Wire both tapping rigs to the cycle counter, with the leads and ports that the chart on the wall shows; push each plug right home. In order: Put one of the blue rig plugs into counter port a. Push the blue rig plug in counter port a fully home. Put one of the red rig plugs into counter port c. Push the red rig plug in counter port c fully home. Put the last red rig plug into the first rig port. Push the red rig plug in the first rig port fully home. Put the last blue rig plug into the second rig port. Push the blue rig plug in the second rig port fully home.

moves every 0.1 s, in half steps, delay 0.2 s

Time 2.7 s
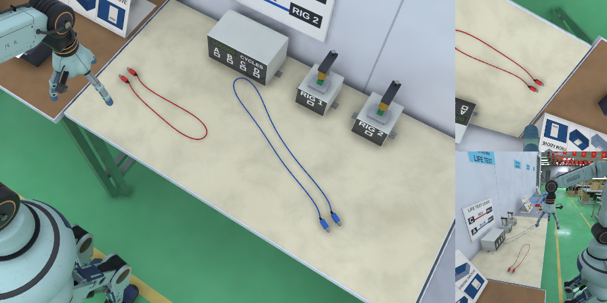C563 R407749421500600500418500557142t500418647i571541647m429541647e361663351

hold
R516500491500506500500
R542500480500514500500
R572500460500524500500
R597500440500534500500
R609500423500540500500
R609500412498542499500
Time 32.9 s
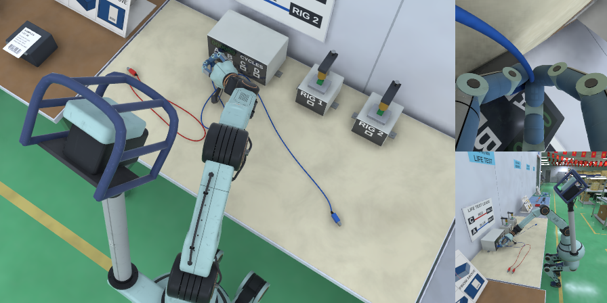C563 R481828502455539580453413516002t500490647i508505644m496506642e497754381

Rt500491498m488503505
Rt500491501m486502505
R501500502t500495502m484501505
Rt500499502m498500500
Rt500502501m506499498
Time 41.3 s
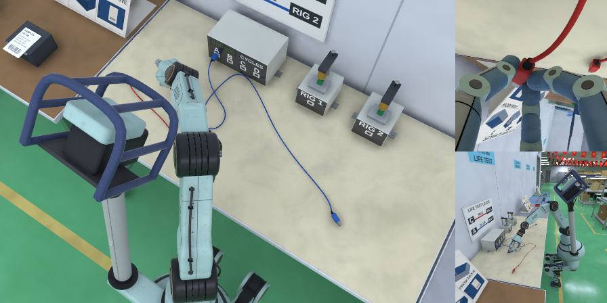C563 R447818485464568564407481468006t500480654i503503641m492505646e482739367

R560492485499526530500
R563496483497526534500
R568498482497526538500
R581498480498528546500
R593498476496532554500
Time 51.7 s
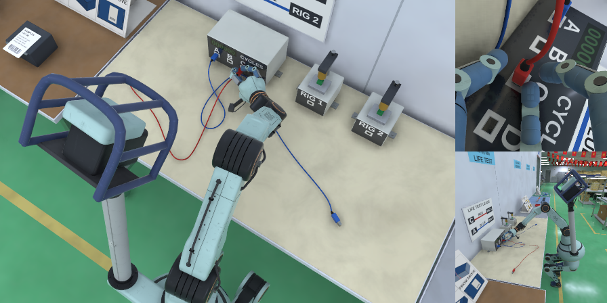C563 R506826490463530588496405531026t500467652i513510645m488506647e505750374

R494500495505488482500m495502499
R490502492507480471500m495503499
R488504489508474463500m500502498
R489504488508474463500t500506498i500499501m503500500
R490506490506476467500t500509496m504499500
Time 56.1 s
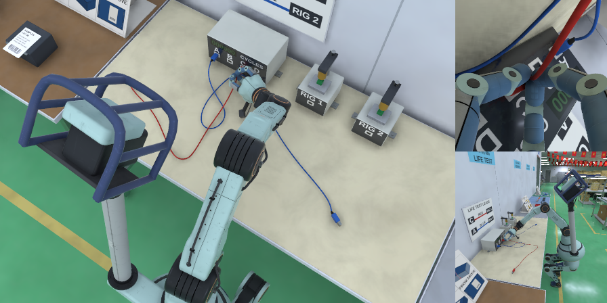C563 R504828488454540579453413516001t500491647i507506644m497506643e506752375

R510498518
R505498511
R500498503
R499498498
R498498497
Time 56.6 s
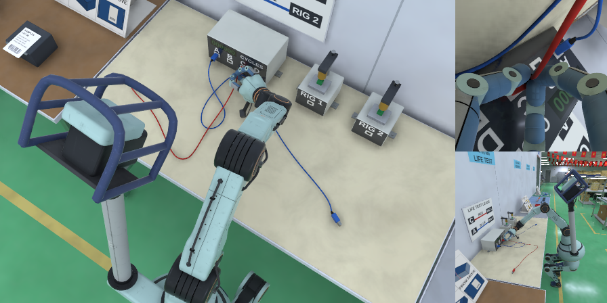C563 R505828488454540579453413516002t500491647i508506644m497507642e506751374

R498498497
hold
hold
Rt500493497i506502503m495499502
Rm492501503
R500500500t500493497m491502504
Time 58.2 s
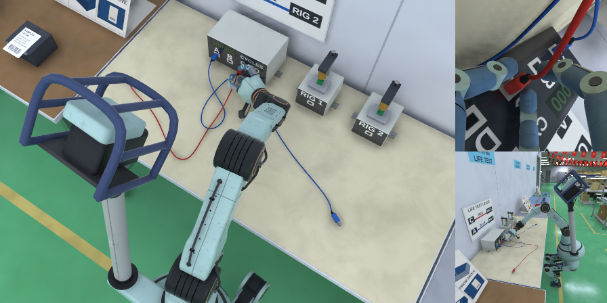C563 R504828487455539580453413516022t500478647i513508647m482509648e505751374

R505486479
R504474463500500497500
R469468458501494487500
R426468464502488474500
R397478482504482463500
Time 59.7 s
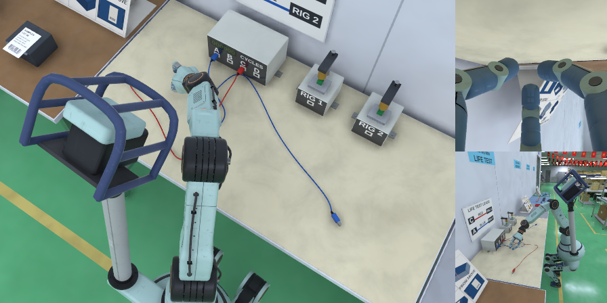C563 R452820482463567564407472475019t500479647i513508647m486508647e484739365

R421498509501470470500
R404496509500464466500
R392498509501460463500
R386502511499460464500
R389506512500464468500
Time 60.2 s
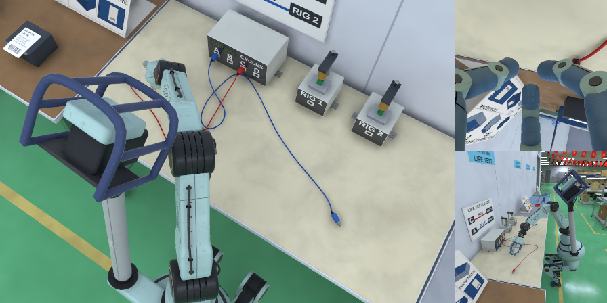C563 R429819484467578554414499449019t500479647i513508647m486508647e473744373

R408518508498472477500
R439528506500480486500
R471530503
R490526500
R499514498
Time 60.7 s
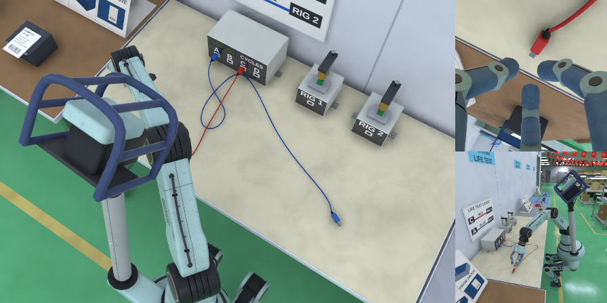C563 R406824486473585545432516428019t500479647i513508647m486508647e460753382

hold
hold
hold
Rt500487499i486492492m511494495
hold
Rt500487500i487492492m511494496
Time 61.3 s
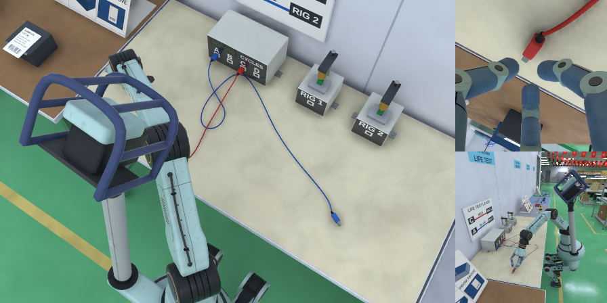C563 R406826486472585545432516428019t500478647i513507647m486507647e460753382

Ri492496494m507497497
Ri492497495
hold
hold
hold
hold
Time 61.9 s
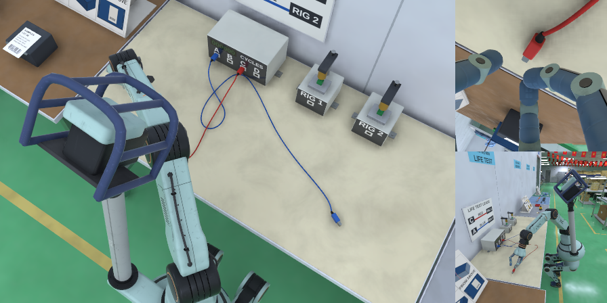C563 R406826486472585545432516428016t500463647i503499640m492502644e460753382

R497512500500498500500
R494526499
R494538499
R496546498
R499536498500498500500
R500522500
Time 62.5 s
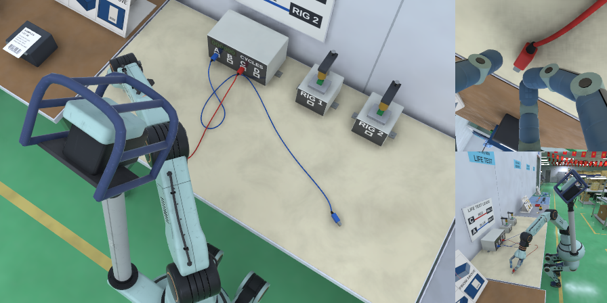C563 R405834486472585545433516428016t500463647i503499640m492502644e459755383

hold
R500504500
Ri489499494m507499497
Ri485499491
Rt500510500i490501497
Rt500507504i492500496
Rt500507503i494500496
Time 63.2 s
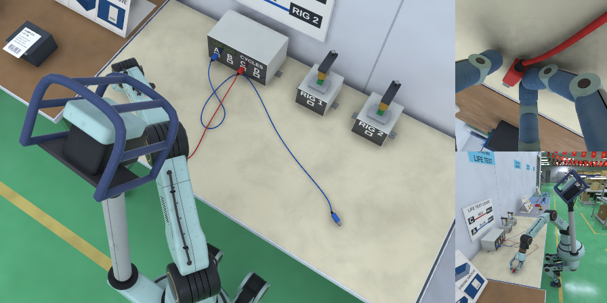C563 R405837486472585545434516427016t500463647i501498640m491502645e459756384

Rt500508503i495500496
Rt500509502
Rt500510501
Rt500514498
hold
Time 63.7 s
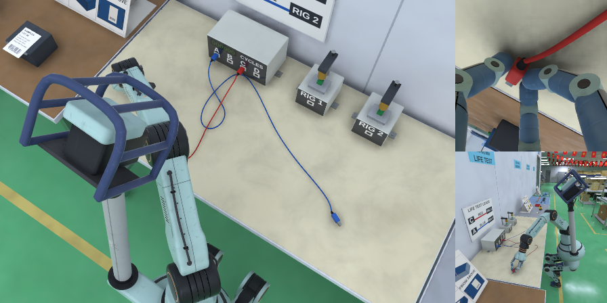C563 R405836486472585545434517427009t500473652i502499640m492502645e460756384

Rt500512497
Ri494498496
hold
hold
R502478499
R512450496498500501500
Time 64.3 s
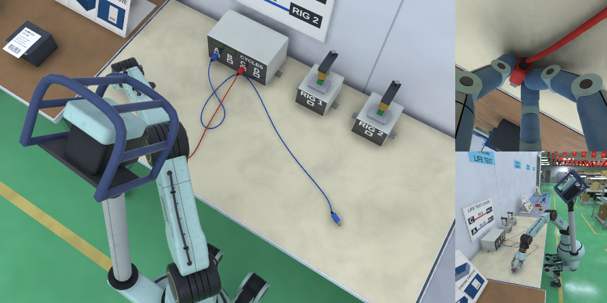C563 R405836486472584546434517427007t500476652i503501641m492503645e460756384

R551438486503510508500t500510498i492496495
R594450471503520515500t500511498i493496496
R616466463501524519500t500511498i494496496
R619478461499528523500
R620484463500530524500
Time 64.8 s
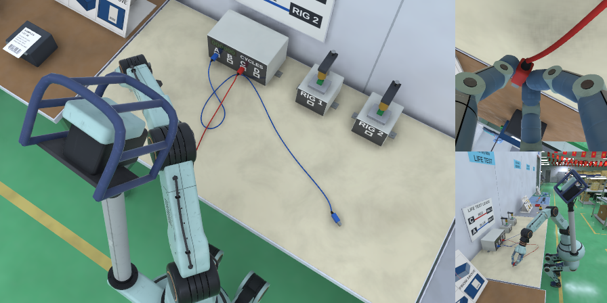C563 R419824482470582550426513434007t500479653i503503641m492505646e471744373

R617484462501530526500t500510497
R611486464499528527500
R599488468498526526500
R594490471498526526500
R598490469498528528500
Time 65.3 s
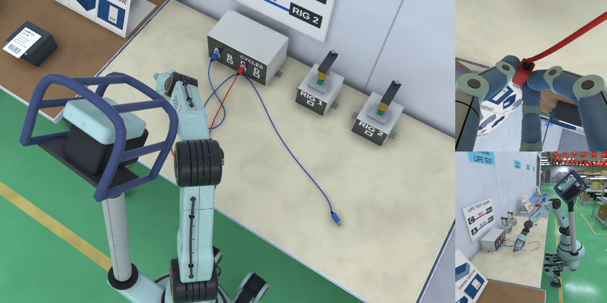C563 R449820471465573559410493456007t500480653i503503641m492505646e485734357

R605490466498528533500
R614488464499530537500
R620488463499532540500
R620492463497532541500
R620496463495530542500
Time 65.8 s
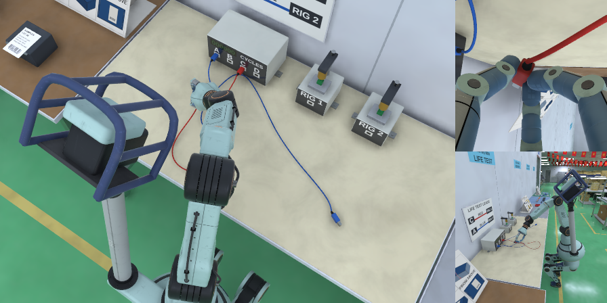C563 R478816462461562568409465481007t500480653i503503641m492505646e491730347

R622500461496528544500
R622504461496526544500
R620506463495524545500
R620508463495522545500
R622510461498522546500
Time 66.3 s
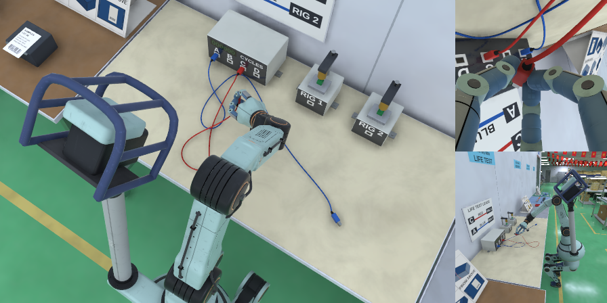C563 R510815452458548577428430504007t500480653i503503641m492505646e499732348

R620510463498520543500
R622508461495518542500
R620508463496514539500
R620508463497512538500
R621510464498512536500
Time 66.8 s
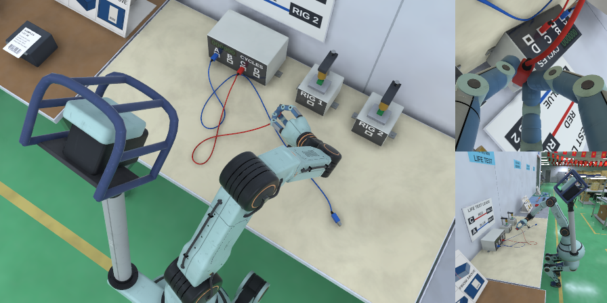C563 R543817441456533583464408518007t500480653i503503641m492505646e517742353

R619510468497510534500
R593514486498506526500
R565518506500506517500
R528516519
R505510521500502503500
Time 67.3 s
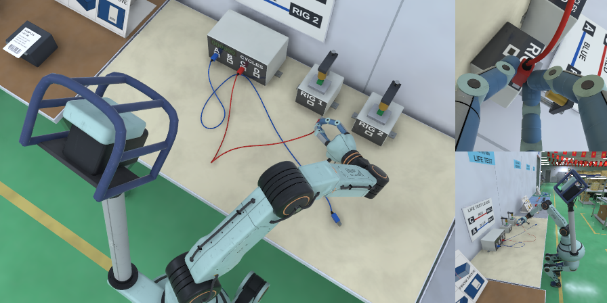C563 R572819434454523586494403522007t500480653i503503641m492505646e536757354

R498506514
hold
hold
hold
R489502508
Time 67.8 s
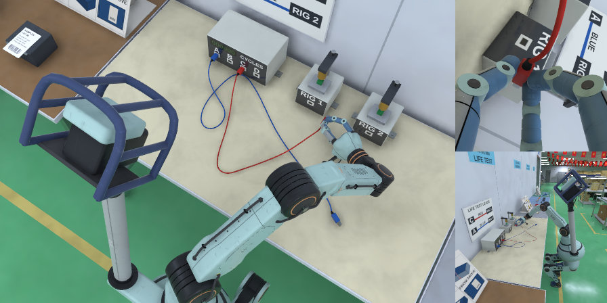C563 R574821437455522587496403522007t500480653i503503641m492505646e537759355

R475506517
R462512526
R454516532
R450516537500498500500
R455514536
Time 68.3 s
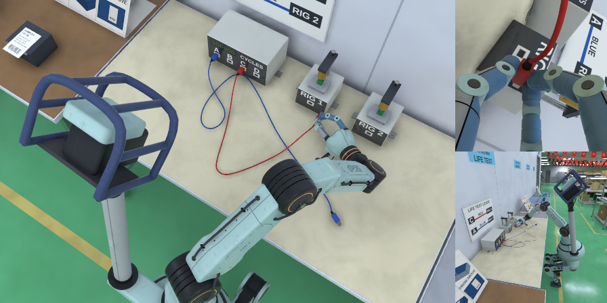C563 R567824443455521587496403522007t500480653i503503641m492505646e534757358

R470512533
R483508529
R498504521
R504500512
R503500505
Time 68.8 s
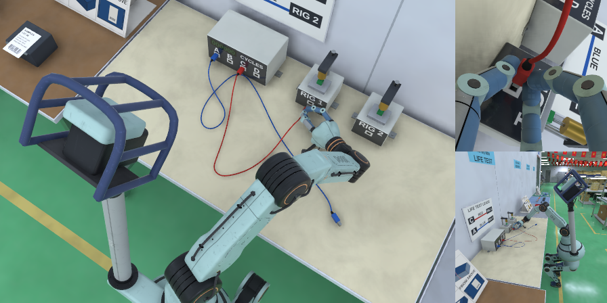C563 R560826451454521586496403522007t500480653i503503641m492505646e531758362

R501500502
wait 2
R503500500
R504500502
R505500504497500500500
R503500505
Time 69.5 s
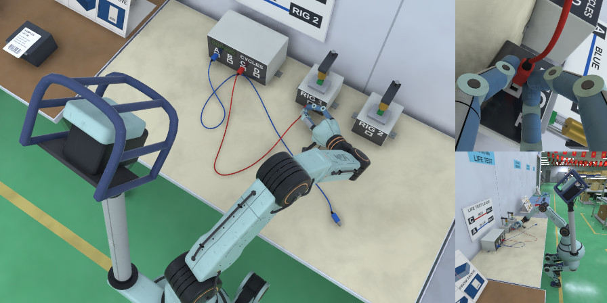C563 R561826452454521586496403522007t500480653i503503641m492505646e532759362

R502500506500500500500
R502500506
R503500505
R503500505500502500500
R503500505
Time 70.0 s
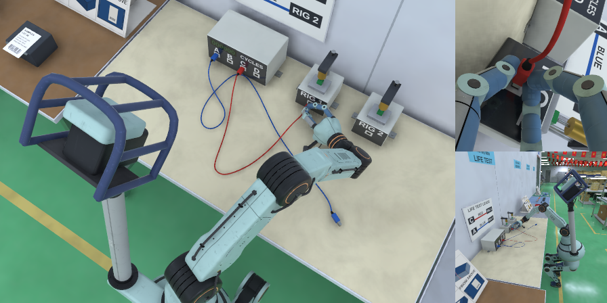C563 R561826453454522586496403523007t500480653i503503641m492505646e532760363

R503500505i492493494
R505500507i489491492
R506500508
R506500508i490492492
R503500508500502500500
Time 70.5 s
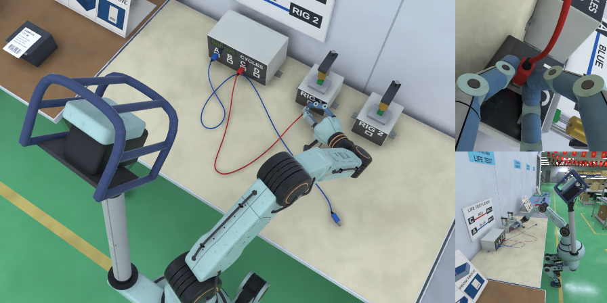C563 R562826454455522586496403523006t500480653i502503641m492505646e532760363

R503500508497504500500m512493492
R502498506494504499500
R499496506490506500500m511494493
R497496502486508500500
R497496502490506500500
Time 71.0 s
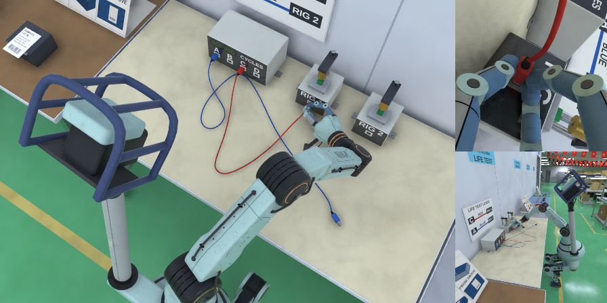C563 R562826454456525587497404526006t500479654i503502641m493504645e531758362

hold
hold
Rt500496500i506502504m498501498
Rt500493498i510505505m494504500
Rt500492498m494504499
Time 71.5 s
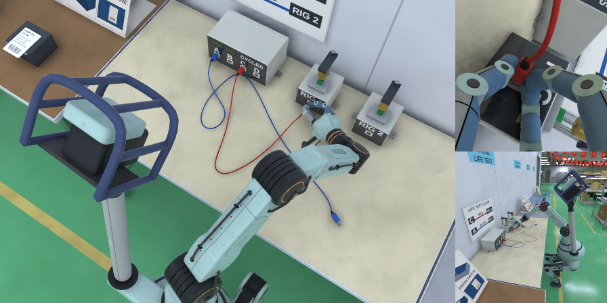C563 R562826455460530587498405532006t500478654i503502641m492504645e529756362

Rt500492498i506504503m493505500
Rt500491500i503502501m492506501
R502500503t500495501m489507504
Rm486508506
Rm486506506
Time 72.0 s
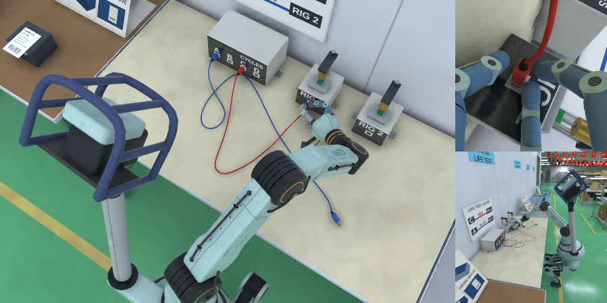C563 R562826454460530587498405531023t500466652i513507646m491505642e529756361

hold
Rm486504505
hold
Rm486503505
R503500505499498498500
R500500500500494490500
R495502496503490481500m485504505
R492502491508482470500m487506505
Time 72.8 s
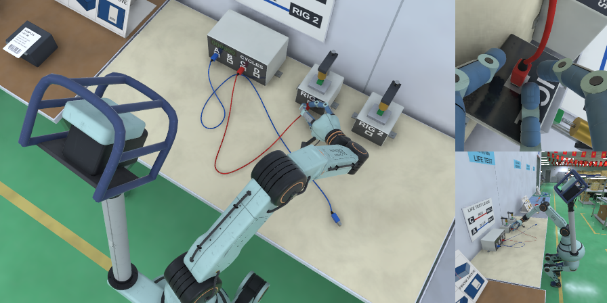C563 R562825454460530586496405531026t500465653i513507646m488505645e528755361

R489504491510476462500m492509503
R489506491509476460500m502508500
R490506490508478463500t500504499m510501497
R493504493506486474500t500509497m510496497
R497504495502492486500t500510496m506494498
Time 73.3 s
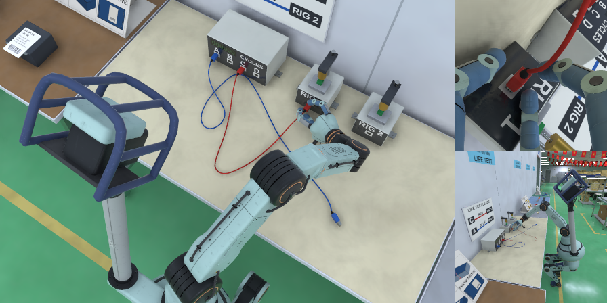C563 R559827452455537581463410521034t500465653i513507646m480513649e527754361

R499502498501496494500t500508496
Rt500505497m502498500
Rt500503498
Rt500502499
Rt500510500i491495498m508495498
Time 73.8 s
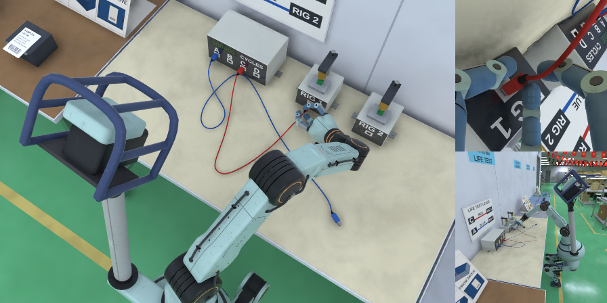C563 R558827451455540580453413516019t500478647i513507646m488507646e527754361

Rt500514497i487493493m513492492
Rt500516496i487493493m512492492
Rt500518492i490495493m512490491
Rt500518492i492495495m512492490
Rt500519491m512491490
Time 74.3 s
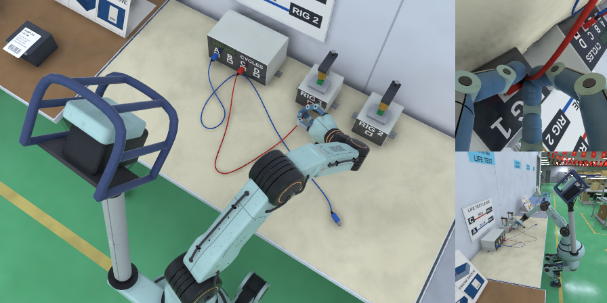C563 R558827451455540580453413516001t500487647i506504643m495504643e527754361

hold
hold
Rt500517491
hold
hold
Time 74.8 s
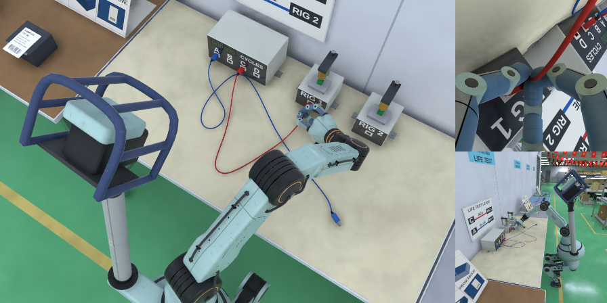C563 R558827451455540580453413517001t500489647i506505643m496505643e527754361

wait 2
R502498503
R505498507
R507500510
R508500511
R510500515
R510500518
R511500519
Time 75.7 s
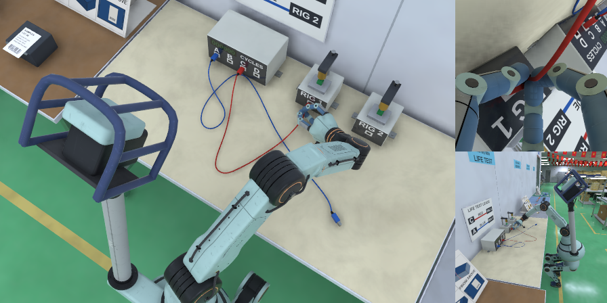C563 R559827451454540579453413517001t500489647i507505644m496505643e528755361

R513500522
R514500524
R514500524
hold
R509498520
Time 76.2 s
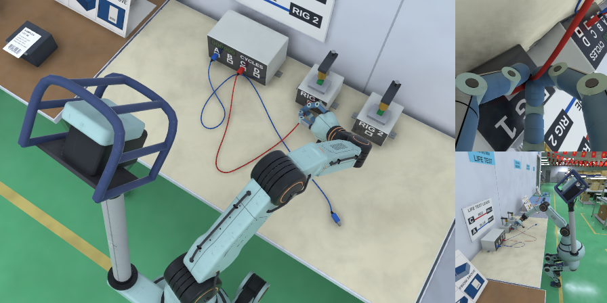C563 R560828453454540579453413517002t500490647i508505644m497506642e529756362

R505498514
R500498507
R498498501
R497498500
R497498500
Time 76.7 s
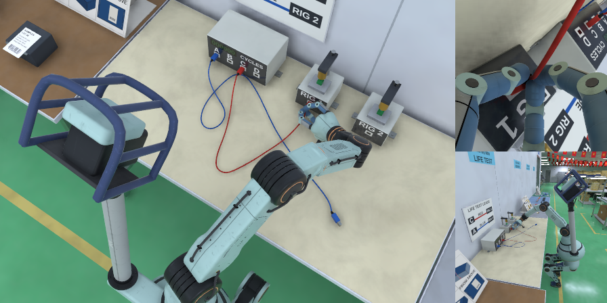C563 R560828452454540579453413517002t500490647i508505644m497506642e528755362

hold
hold
Rt500501498i505503503m491502505
Rt500492498m490502505
Rt500492498
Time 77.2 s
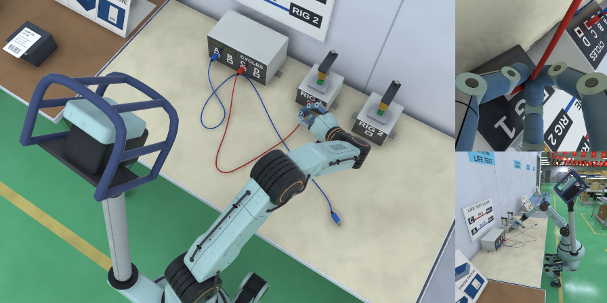C563 R559827452455540580453413517003t500489647i509505645m496505643e528755361

Rt500492498m487503504
Rt500490500m484502504
Rt500495502i501500500m483500505
Rm496500501
Rt500502501m505500499
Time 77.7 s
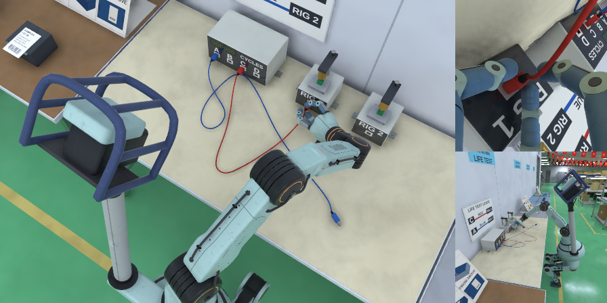C563 R559827452455540580453413516025t500475646i513508647m479508649e528755361

Rm508500498
Rm506500498
hold
hold
R500498500m501500500
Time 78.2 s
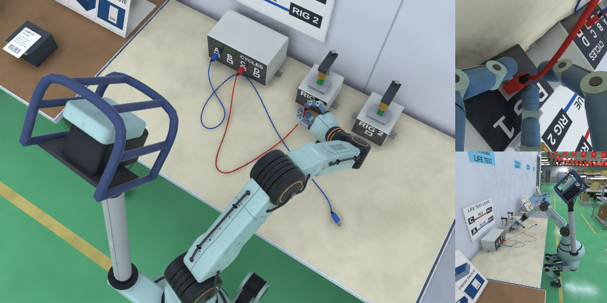C563 R559827452455540580453413516021t500477647i513508647m486508647e528755361

hold
R497498500
hold
R497500500
R499502498
hold
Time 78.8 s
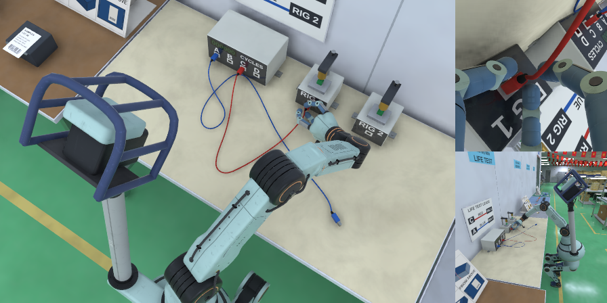C563 R559827452455540580453413516020t500477647i513508647m486508647e528754361

R500502500
hold
R500502500
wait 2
Rt500510500i492495499m508495499
Rt500514498i487492493m513492492
Rt500515496i486492492m513491492
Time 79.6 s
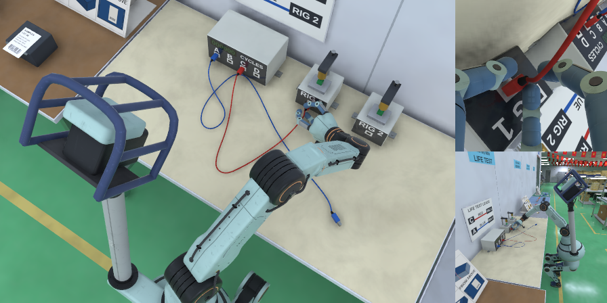C563 R559828452455540580453413516020t500478647i513508647m486508647e528755361

Rt500518493m510492493
Rt500518493
Rt500518492
Rt500518491
hold
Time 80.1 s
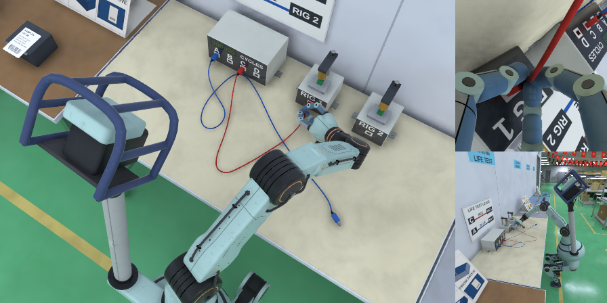C563 R559828452455540580453413517002t500489647i505505644m494506644e528755361

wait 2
R500500500
R502500499
R504500502
R505500504
R505500507
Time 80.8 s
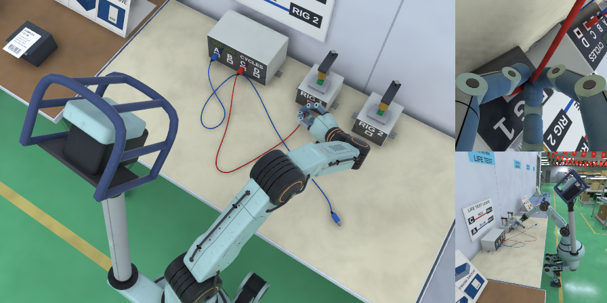C563 R559828452455540580453413517002t500490647i505506644m495506644e528755361

R507500510
R508500511
R507502514m505492496
R509502516m506492496
R511500519
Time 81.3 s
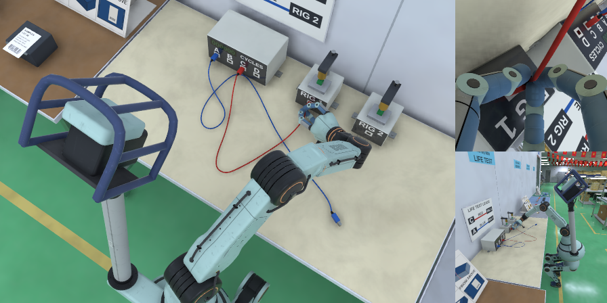C563 R560828452454540579453413516002t500491647i507507644m496507643e529756362

R512500521m505491496
R512500521
R510500522
R509498520
R504498512
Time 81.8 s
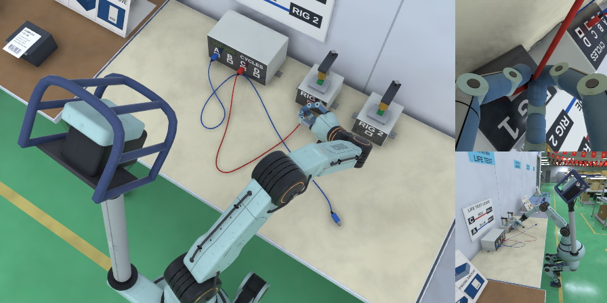C563 R560828453453540579453413517003t500491647i509507645m498508643e529757362

R501498504
R497498500
R496498498
hold
R497500500
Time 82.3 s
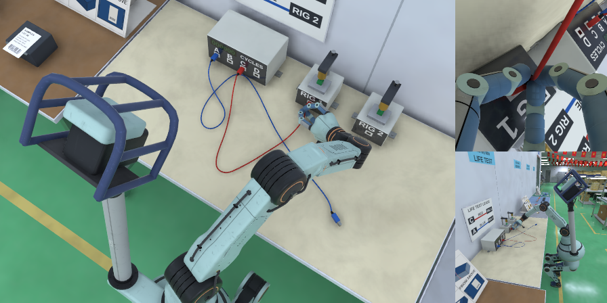C563 R560828452455540580453413517002t500491647i508506645m496507643e528755361

hold
hold
Rt500500498i506501502m492504501
Rt500492498m494504500
Rt500492498m494504499
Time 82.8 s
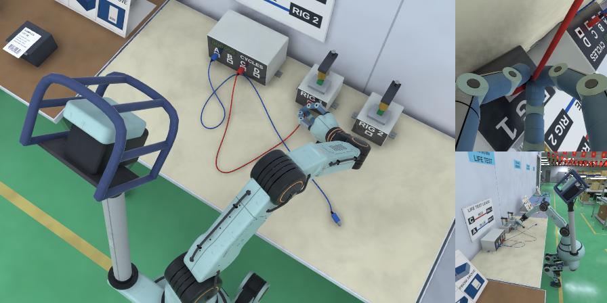C563 R559828452455540580453413517003t500490647i508507645m495507643e528755361

Rt500491498m492504500
Rt500493501m495501503
Rt500498502m498498503
Rt500501502m501496502
Rm501497501
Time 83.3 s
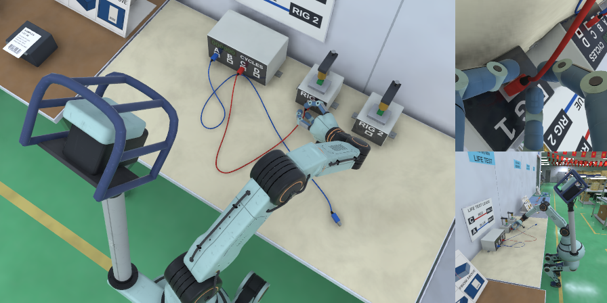C563 R559828452455540580453413516020t500478646i513507646m486511645e528755361

hold
Rm500498501
Rm500497501
Rm500496500
Rm500495499
R500498497
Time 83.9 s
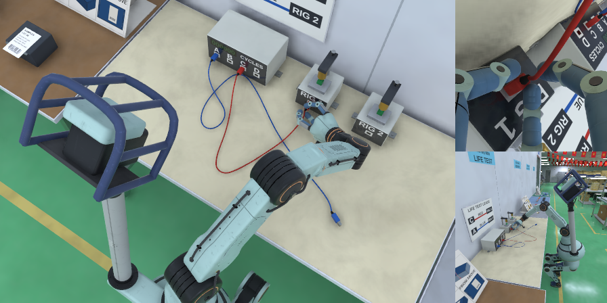C563 R559828452455540580453413516018t500480647i513507646m487508647e528755361

R505486479m500496498
R512474458496502501500m501498498
R519466433479506508500m501502499
R522468419461510515500m500503501
R522478419448516519500m499503501
